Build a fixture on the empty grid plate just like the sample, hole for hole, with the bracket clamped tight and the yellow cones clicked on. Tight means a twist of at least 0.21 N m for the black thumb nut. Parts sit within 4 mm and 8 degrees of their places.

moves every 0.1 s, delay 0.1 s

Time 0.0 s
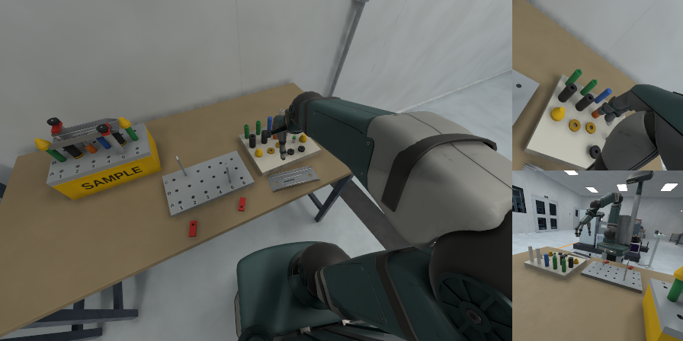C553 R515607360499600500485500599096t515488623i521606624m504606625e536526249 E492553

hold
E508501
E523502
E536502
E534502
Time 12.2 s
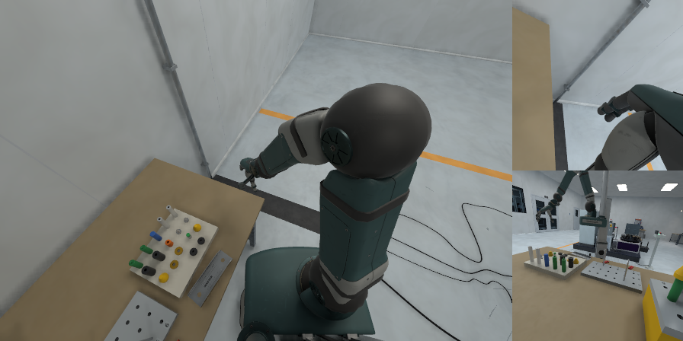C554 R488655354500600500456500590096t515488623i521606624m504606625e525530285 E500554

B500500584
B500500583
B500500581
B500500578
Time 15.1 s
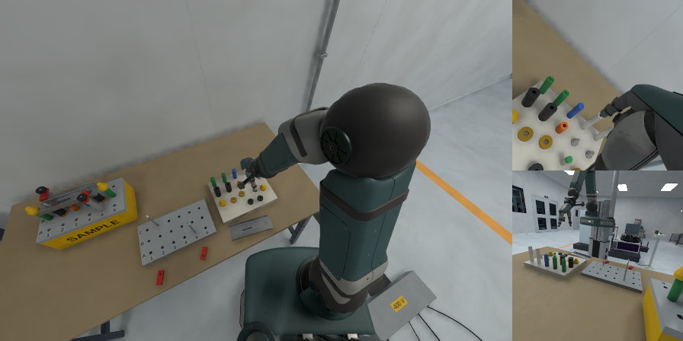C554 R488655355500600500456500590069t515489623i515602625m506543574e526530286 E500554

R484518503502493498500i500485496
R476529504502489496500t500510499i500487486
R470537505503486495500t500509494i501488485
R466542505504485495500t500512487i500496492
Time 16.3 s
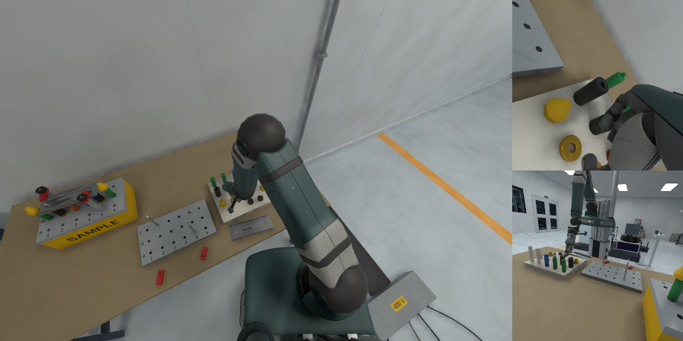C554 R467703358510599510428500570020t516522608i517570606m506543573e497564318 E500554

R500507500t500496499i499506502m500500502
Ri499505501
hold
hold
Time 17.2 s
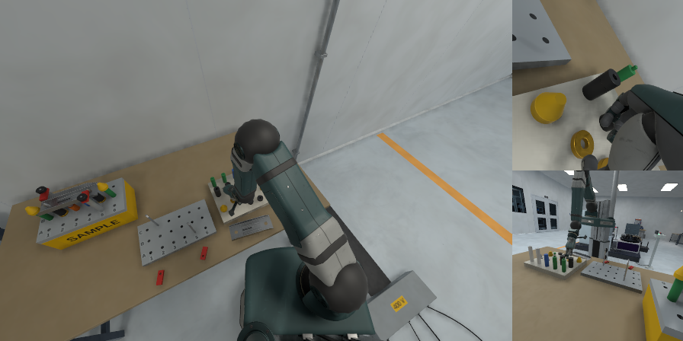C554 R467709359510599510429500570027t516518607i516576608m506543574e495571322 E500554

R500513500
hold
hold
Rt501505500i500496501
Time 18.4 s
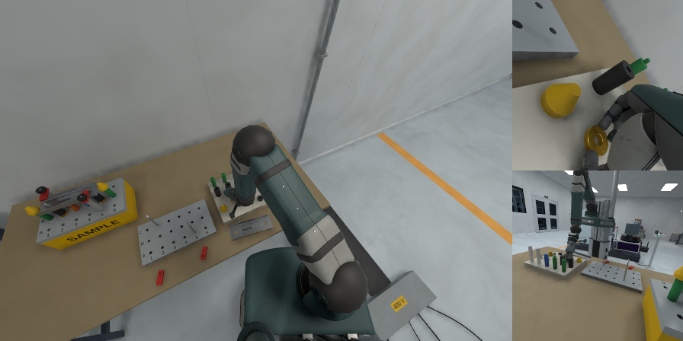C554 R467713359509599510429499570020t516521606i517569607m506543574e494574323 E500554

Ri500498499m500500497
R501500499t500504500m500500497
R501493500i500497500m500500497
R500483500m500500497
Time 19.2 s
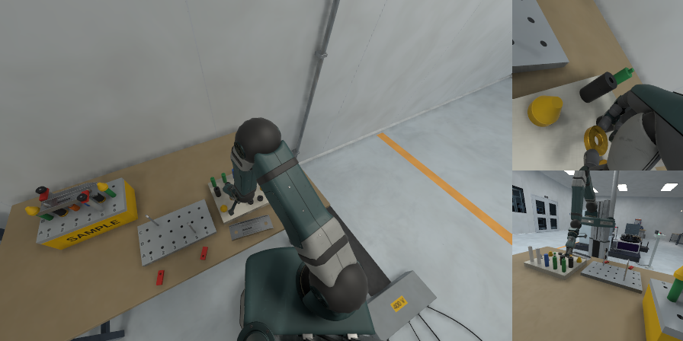C554 R466701358509599510428500570017t516524606i517569607m506544567e497562317 E500554

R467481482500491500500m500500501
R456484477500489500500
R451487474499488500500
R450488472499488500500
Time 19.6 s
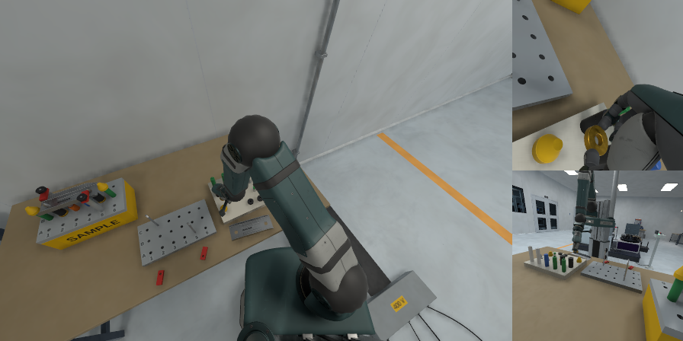C554 R451694350508599512420500559017t516524606i517569607m506544568e492558308 E500554

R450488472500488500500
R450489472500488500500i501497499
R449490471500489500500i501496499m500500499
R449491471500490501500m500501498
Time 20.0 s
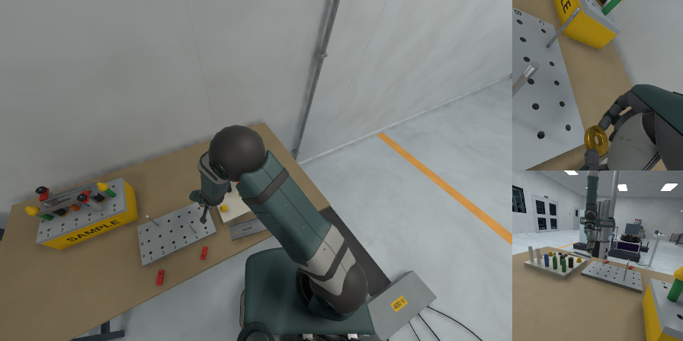C554 R431689340507599513410501544017t516524606i517569607m506544568e485557299 E500554

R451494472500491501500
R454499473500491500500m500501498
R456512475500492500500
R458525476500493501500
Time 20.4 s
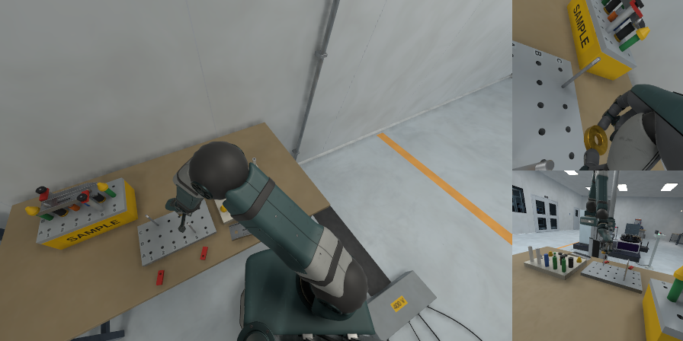C554 R410688329505599514405500531018t516524606i517569607m506545566e476562293 E500554

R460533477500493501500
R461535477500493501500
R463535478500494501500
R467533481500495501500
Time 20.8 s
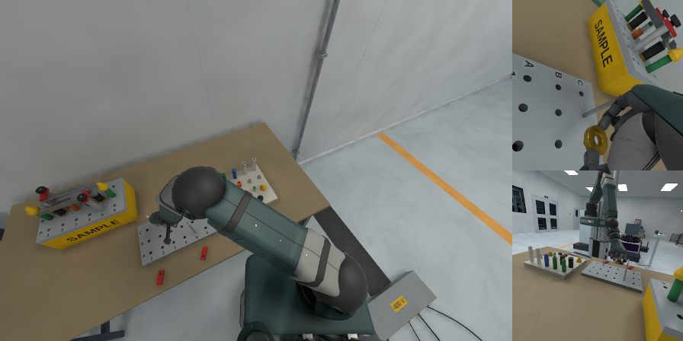C554 R393701320504599514402501522018t516524606i518569607m506545565e466578290 E500554

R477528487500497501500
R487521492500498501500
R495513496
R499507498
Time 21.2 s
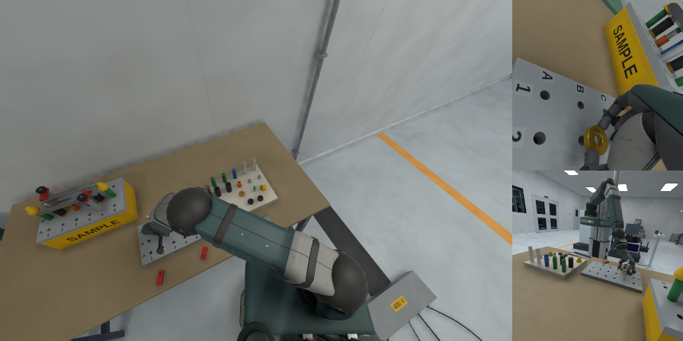C554 R385712315503599514401500517018t516524606i518569607m506545565e461589288 E500554

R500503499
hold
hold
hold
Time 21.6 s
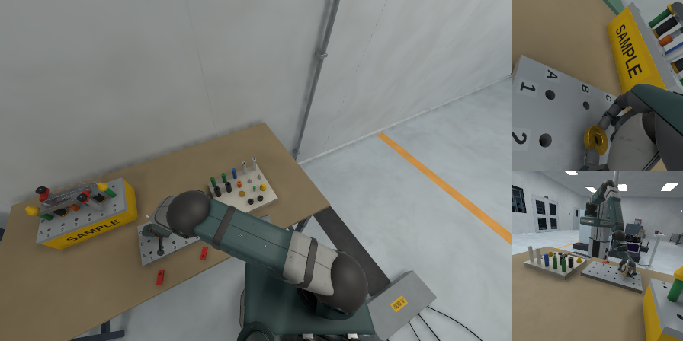C554 R384713314502599514401500517018t516524606i518569607m506545565e461589288 E500554

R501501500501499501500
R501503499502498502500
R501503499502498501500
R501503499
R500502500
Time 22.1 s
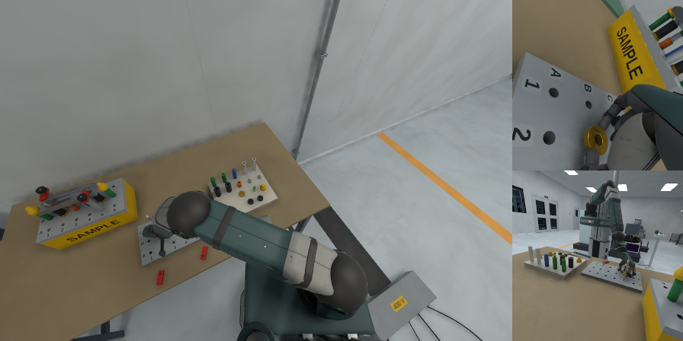C554 R385715314500599516401498515018t516524606i518569607m506545565e461590288 E500554

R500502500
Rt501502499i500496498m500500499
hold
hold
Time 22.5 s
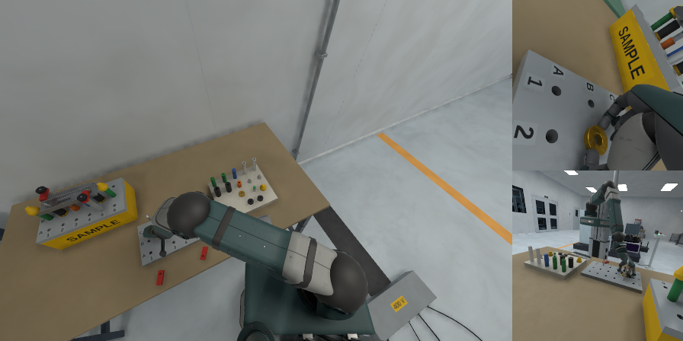C554 R385715314500599516401498515018t517524606i517568607m506545565e461591288 E500554

Rt500501500i500498500
Rt499500500i500500501m500500501
Rt499498500i500502500
Rt499495501i500504500
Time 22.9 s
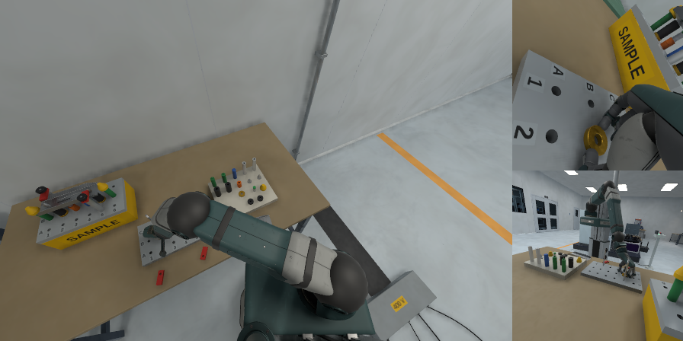C554 R385715314500599516401498515018t517524607i517569608m506545565e461591288 E500554

Rt498493500i499507499m500499502
Rt499495500i499506500m500499505
Rt499497499m500499506
Rt501499499i500501500m500500506
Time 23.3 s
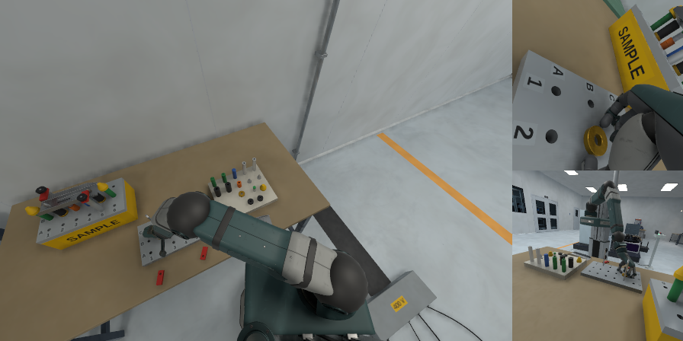C554 R385715314501599516401498515028t515517607i516576607m506544569e461591288 E500554

R500495500t501500500m500500504
R501485500
R502474501m500500501
R504465504500501500500
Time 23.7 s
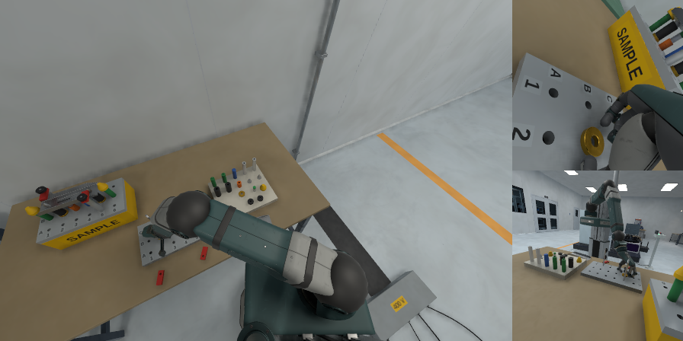C554 R385711314500599516401498515028t516517607i516576607m506544574e462586288 E500554

R506458507499502500500
R508454510499503500500
R510453513499504500500
R512455515499505500500
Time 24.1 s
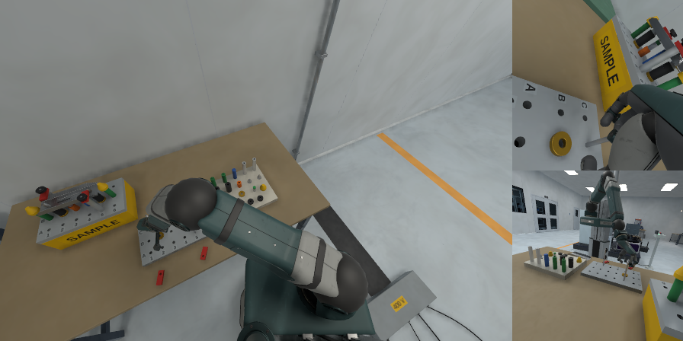C554 R387693317500599515402497518028t516517607i516576607m506544574e469570288 E500554

R512460515499505500500
R512469514499504499500
R508480510499503499500
R504492505
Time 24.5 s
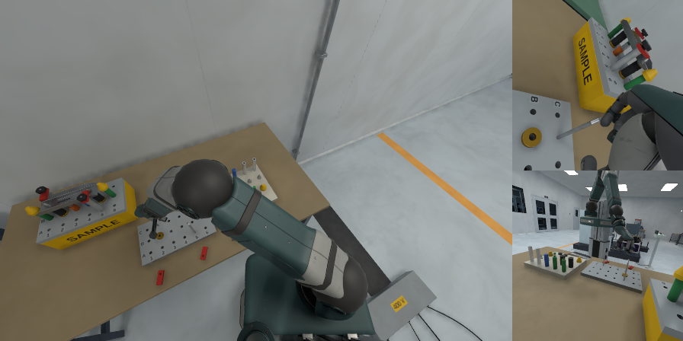C554 R392678323501599514403498524028t516517607i516577607m506544574e475561288 E500554

R501498502
hold
hold
Rt500500501i500501502m500500501
Rt501496508i500507511m499501512
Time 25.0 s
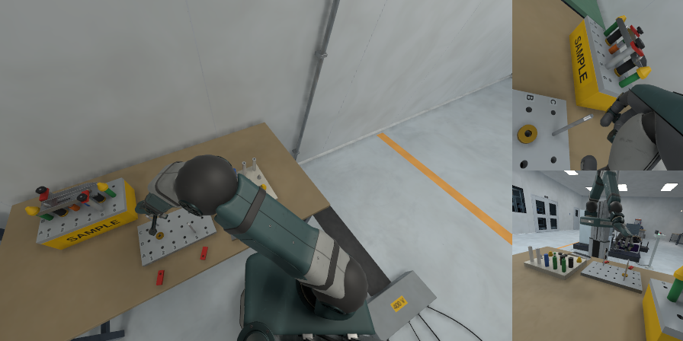C554 R393677324502599513403498525028t516517607i516577608m506544574e476560288 E500554

Rt502486515i502518516m499509532
Rt499477515i505524513m499538546
Rt499477507i507519505m501559536
Rt499485501i506508501m501544518
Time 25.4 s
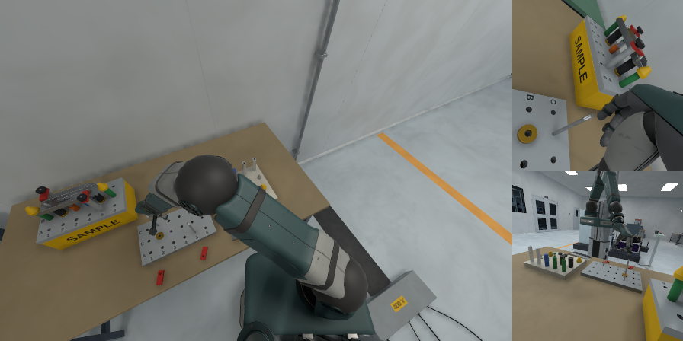C554 R393677324502599514403498525081t516495624i521603625m505578623e476560288 E500554

Rt499494499i503503499m501525501
Rt499497500i501501500m501511499
hold
Rt500504501i500498500m500497500
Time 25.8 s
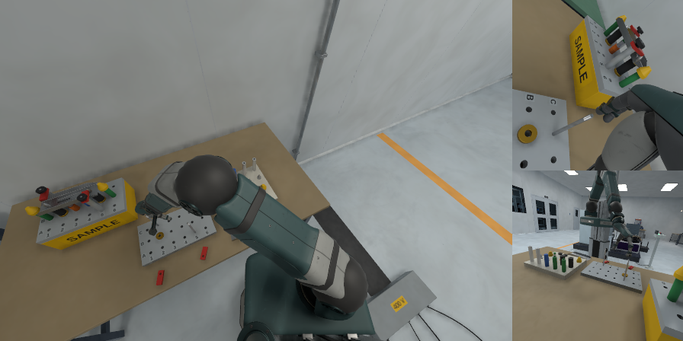C554 R393677324502599514403498525096t515487623i524605625m506605625e476560288 E500554

R505499506500502500500t500513502i500488501m500487501
R512498514499504500500t500513501i500487500m500487500
R520499524498508501500t500511501i500489500m500488500
R527500532498510501500t500506500i500489500m500488500
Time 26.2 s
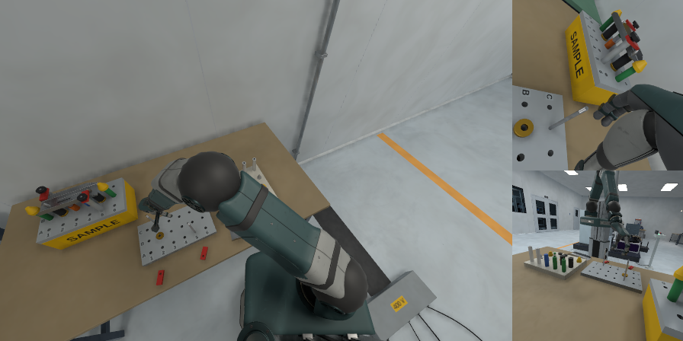C554 R397677329502599512405498531075t515501626i523591625m506591625e478559291 E500554

R531501539498512501500i500487500m500488500
R534503542497513501500t499502498i500488500m500488500
R535505543497514501500t499508499i500488500m500488500
R536506543497514501500t500511500i500495500m500495500
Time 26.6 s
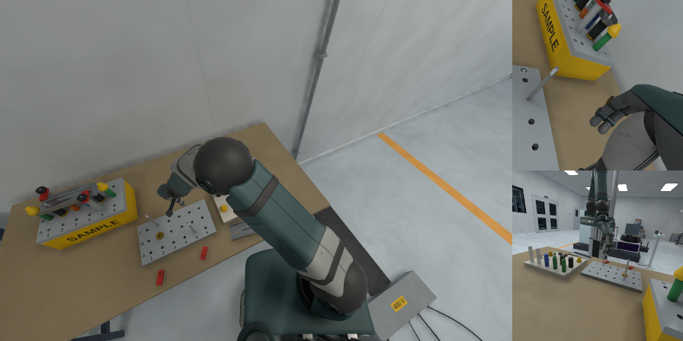C554 R411678346502600508413498549054t515507624i523576625m506575626e483558298 E500554

R536506543498513501500t500511500i500496500m500496500
R536507543498513501500t500511500
R536508543498514501500t500501500i500497500m500497500
R535509543498514501500t500501500i500499500m500499500
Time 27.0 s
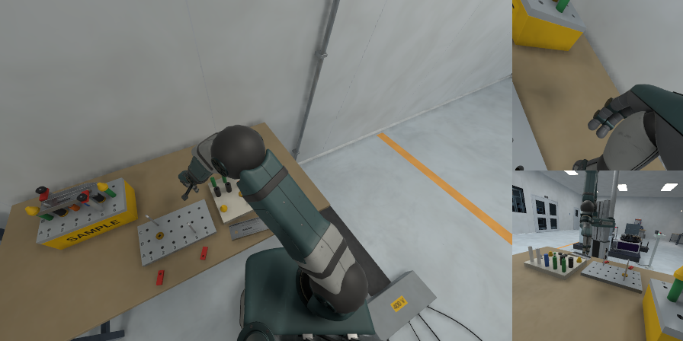C554 R425681363502600504424499565038t515518625i523572625m506571625e489560307 E500554

R534510541498513501500t500502500i500499500m500499500
R532511538498512501500t501507499i500498499m500498499
R524511528499509501500t500501500i501500500m500501500
R516512518500505501500t500502500m500501500
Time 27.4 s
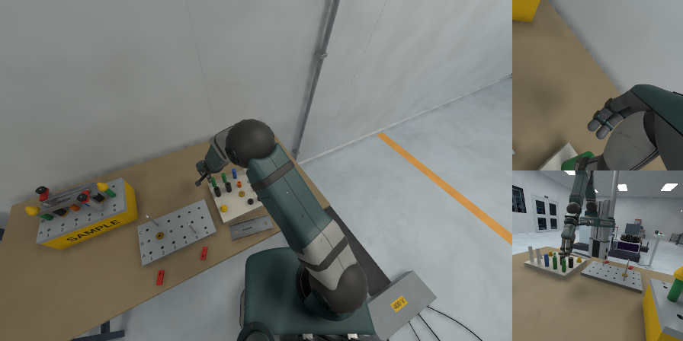C554 R437686378500600500437500577034t515521624i524570625m506570625e493564315 E500554

R509509509500502500500
R505506504500501500500i500501500
R502503502
hold
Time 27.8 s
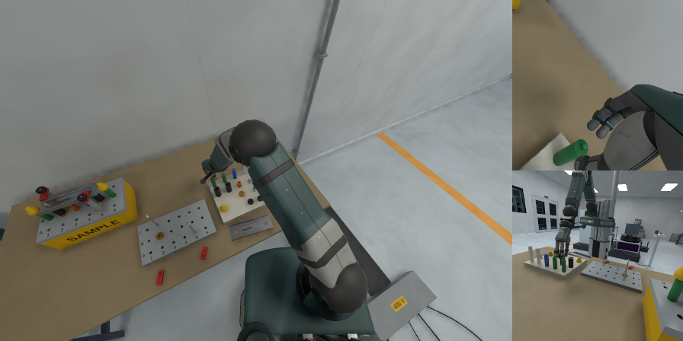C554 R440688380500600500439500579034t515522624i524571625m506571625e494566317 E500554

hold
R500509501
R499517501
R499521501
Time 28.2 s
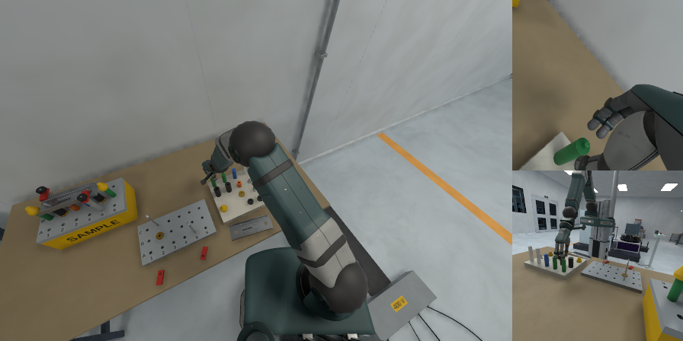C554 R439692381500600500438500579034t515522624i524571625m506571625e493569319 E500554

R500519500
R500512500
R500504500
hold
